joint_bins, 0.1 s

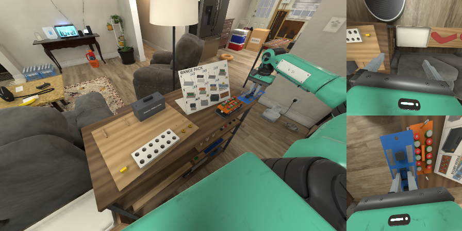R joints 116 91 -111 78 -91 96 -111, 440 -748 187, -2 1 -100, 99 15 -2, 19. L joints 151 69 -124 123 120 -100 50, 405 348 367, 0 0 -100, 0 100 0, 110. Torso joints 626. Base. Head -28 45. Camera 125 -39 600, 63 -33 -71, -46 -89 0

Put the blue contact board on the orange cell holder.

125 123 127 126 131 124 131 21 128 128 128 128 128 128 128 255 128 128 128 128 128 128
